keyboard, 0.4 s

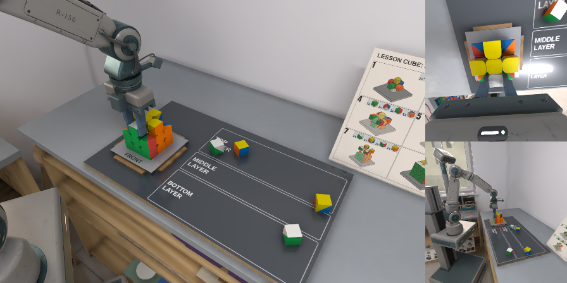R -187 464 594, 0 100 1, 82 0 -57, 29. Camera 1351, 0 65 76, 100 -1 0

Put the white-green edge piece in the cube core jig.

> z15
